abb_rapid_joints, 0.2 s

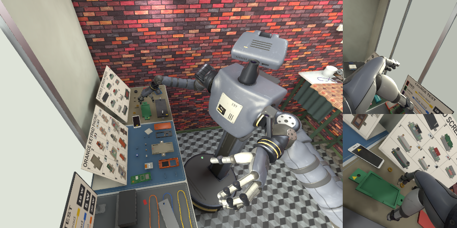R joints -35 31 52 109 47 -64 -7, 284 -605 921, -1 -5 -100, 92 -40 1, 88, tips 15 -5 125, 24 98 126, 6 99 126, -10 40 66, -22 39 59. L joints 73 68 -33 143 -142 88 -60, 483 245 1409, 80 -46 -38, -58 -73 -35, 96, tips 15 12 123, 21 -106 124, 4 -106 125, -13 -107 122, -28 -104 102. Torso joints 799. Base. Camera 678 314 1805, -40 -57 -72, -83 56 1
T_ROB_R: MoveAbsJ [-34.6,30.5,51.7,108.8,47.3,-64.3,-6.6], vmax, fine, tool0;
T_ROB_R: g_MoveTo 88.1;
T_ROB_R: Set_thumb [15.3,-4.6,124.7];
T_ROB_R: Set_index [23.8,98.4,125.6];
T_ROB_R: Set_middle [6.3,98.6,125.6];
T_ROB_R: Set_ring [-10.0,40.3,65.8];
T_ROB_R: Set_little [-21.6,39.0,59.3];
T_ROB_L: MoveAbsJ [73.1,67.8,-33.1,143.5,-141.5,88.2,-59.7], vmax, fine, tool0;
T_ROB_L: g_MoveTo 96.0;
T_ROB_L: Set_thumb [15.0,12.0,123.1];
T_ROB_L: Set_index [21.1,-105.6,124.2];
T_ROB_L: Set_middle [4.0,-106.2,125.3];
T_ROB_L: Set_ring [-12.6,-106.9,121.5];
T_ROB_L: Set_little [-28.1,-104.4,102.2];
Set_torso [799.0];
Set_base [0.0,0.0,0.0];

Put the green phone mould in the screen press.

T_ROB_R: MoveAbsJ [-33.8,31.0,50.4,106.7,47.7,-62.9,-8.2], vmax, fine, tool0;
T_ROB_R: g_MoveTo 88.0;
T_ROB_R: Set_thumb [15.4,-4.0,124.6];
T_ROB_R: Set_index [23.7,97.8,125.6];
T_ROB_R: Set_middle [6.3,98.8,125.6];
T_ROB_R: Set_ring [-10.0,39.9,65.9];
T_ROB_R: Set_little [-21.4,39.0,59.4];
